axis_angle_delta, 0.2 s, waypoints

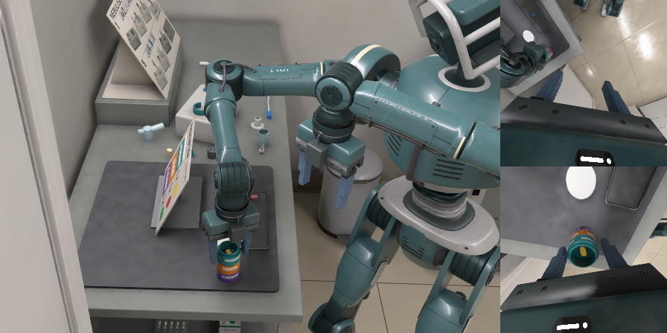R 463 -216 955, 0 -2 -100, -94 34 -1, 63. L 415 -33 1224, -1 -1 -100, 0 100 -1, 74. Base. Camera 1088 428 1880, -58 -55 -61, -71 70 4

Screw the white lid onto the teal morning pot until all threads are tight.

right position: -0.4 -0.7 3.7; rotation: 0.01 0.00 1.00 36.8
left position: 0.9 -4.4 -6.9; rotation: -0.53 0.73 0.43 23.0
base: 0.0 0.0 0.0
